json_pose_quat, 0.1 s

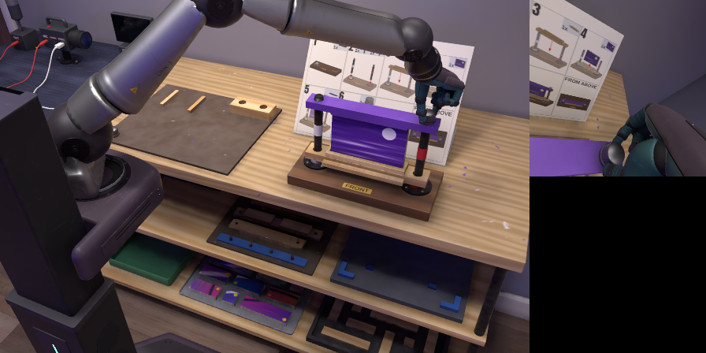R 501 -547 234, 0 0 -100, 87 -49 0, 13, tips 14 27 125, 16 65 125, 7 45 69, -10 42 62, -22 41 55. Base. Camera -499 -653 847, 69 35 -63, 42 -91 -4
{"arm": {"position": [0.501, -0.547, 0.234], "rotation": [0.001, 0.862, 0.507, 0.001], "gripper": 0.013, "thumb": [0.014, 0.027, 0.125], "index": [0.016, 0.065, 0.125], "middle": [0.007, 0.045, 0.069], "ring": [-0.010, 0.042, 0.062], "little": [-0.022, 0.041, 0.055]}, "base": [0.000, 0.000, 0.000]}

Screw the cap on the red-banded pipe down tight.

{"arm": {"position": [0.501, -0.546, 0.235], "gripper": 0.019, "thumb": [0.014, 0.023, 0.125], "index": [0.016, 0.070, 0.125]}}
